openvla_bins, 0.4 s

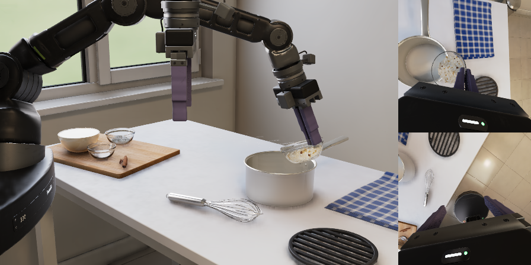R -30 -48 940, 0 96 26, -5 26 -96, 110. L 271 15 1208, 38 89 26, 44 7 -89, 5. Camera 525, -1 -96 -26

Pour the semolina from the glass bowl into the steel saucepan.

128 128 128 128 128 128 255 121 118 142 83 134 107 0
